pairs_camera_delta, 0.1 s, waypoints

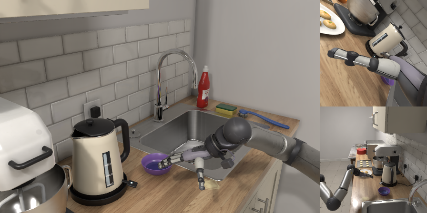R 77 205 806, -13 93 35, -93 -24 27, 81, tips 93 -9 55, 22 121 81, 4 129 86, -15 122 82. Camera 1493, 1 -93 -37

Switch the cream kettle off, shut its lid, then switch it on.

position x=+4 y=-2 z=-2 rotation rx=+0.0 ry=+0.1 rz=-0.3 thumb thumb_x=+0 thumb_y=+0 thumb_z=+0 index index_x=+0 index_y=+0 index_z=-1 middle middle_x=+0 middle_y=+0 middle_z=+0 ring ring_x=+0 ring_y=+0 ring_z=+0
